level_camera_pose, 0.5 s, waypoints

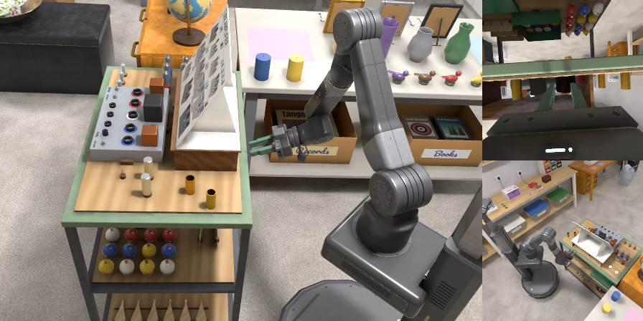R 113 1030 1171, -93 35 -7, 8 2 -100, 31. Base. Camera 1068, 5 68 73, 100 -7 0
R528757543407535493508502400031 B500500500

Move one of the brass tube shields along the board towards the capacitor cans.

R535751517423562485524506403038
